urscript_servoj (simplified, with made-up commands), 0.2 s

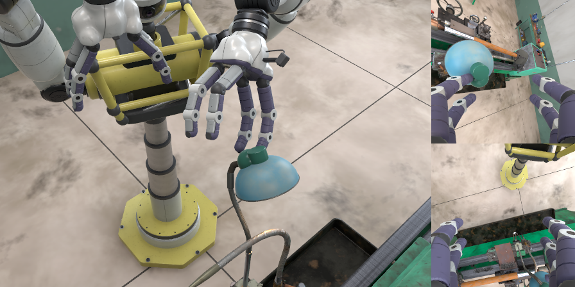R joints 163 8 -135 61 -19 111 118, 549 -157 1533, 0 0 -100, -14 99 0, 202, tips 29 -117 235, 29 116 235, -29 116 235, -29 -116 235. L joints 148 22 -114 77 -55 54 -11, 818 36 1531, 65 -45 -61, 15 -71 69, 152, tips 29 88 235, 29 -90 233, -29 -87 234, -29 87 234. Torso joints 573. Camera 1453 -216 2230, -65 23 -73, 33 94 0
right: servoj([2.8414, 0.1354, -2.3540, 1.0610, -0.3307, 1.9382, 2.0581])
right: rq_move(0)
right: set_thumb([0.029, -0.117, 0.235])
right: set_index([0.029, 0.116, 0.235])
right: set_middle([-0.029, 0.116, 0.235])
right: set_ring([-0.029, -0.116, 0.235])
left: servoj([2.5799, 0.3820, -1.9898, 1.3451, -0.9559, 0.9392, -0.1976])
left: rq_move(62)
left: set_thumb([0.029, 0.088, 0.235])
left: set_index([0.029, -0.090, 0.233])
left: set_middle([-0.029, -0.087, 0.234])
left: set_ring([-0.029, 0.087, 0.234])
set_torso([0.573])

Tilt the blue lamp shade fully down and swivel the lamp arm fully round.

right: servoj([2.8410, 0.1394, -2.3544, 1.0627, -0.3301, 1.9367, 2.0574])
left: servoj([2.5511, 0.3544, -1.9819, 1.2980, -0.9689, 0.9031, -0.2009])
left: rq_move(83)
left: set_index([0.029, -0.066, 0.236])
left: set_middle([-0.029, -0.088, 0.234])
left: set_ring([-0.029, 0.088, 0.234])
